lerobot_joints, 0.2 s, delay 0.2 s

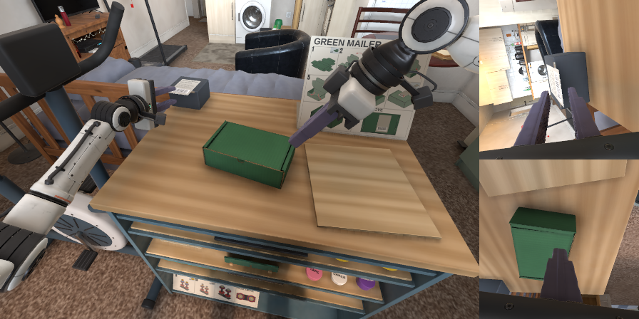R joints 96 41 -83 95 104 -72 -18, 523 -82 141, 16 47 -87, -95 32 0, 0. L joints 44 28 -24 72 35 -32 94, 788 290 91, 95 -17 -28, -27 4 -96, 30. Torso joints 277. Base. Head 5 44. Camera 152 7 430, 72 6 -69, 9 -100 0
{"right_j1.pos": 96.0, "right_j2.pos": 41.5, "right_j3.pos": -83.1, "right_j4.pos": 95.0, "right_j5.pos": 104.3, "right_j6.pos": -71.9, "right_j7.pos": -17.6, "right_grip.pos": 0, "left_j1.pos": 43.9, "left_j2.pos": 28.4, "left_j3.pos": -24.1, "left_j4.pos": 72.5, "left_j5.pos": 34.6, "left_j6.pos": -32.4, "left_j7.pos": 94.0, "left_grip.pos": 24, "t1.pos": 276.9, "forward.pos": 0.0, "left.pos": 0.0, "turn_left.pos": 0.0, "pan.pos": 5.1, "tilt.pos": 43.9}

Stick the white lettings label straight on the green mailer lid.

{"right_j1.pos": 95.9, "right_j2.pos": 41.5, "right_j3.pos": -83.2, "right_j4.pos": 95.0, "right_j5.pos": 104.2, "right_j6.pos": -71.8, "right_j7.pos": -17.6, "right_grip.pos": 0, "left_j1.pos": 45.1, "left_j2.pos": 27.7, "left_j3.pos": -25.0, "left_j4.pos": 70.0, "left_j5.pos": 34.9, "left_j6.pos": -31.2, "left_j7.pos": 93.2, "left_grip.pos": 24, "t1.pos": 277.4, "forward.pos": 0.0, "left.pos": 0.0, "turn_left.pos": 0.0, "pan.pos": 5.0, "tilt.pos": 43.9}
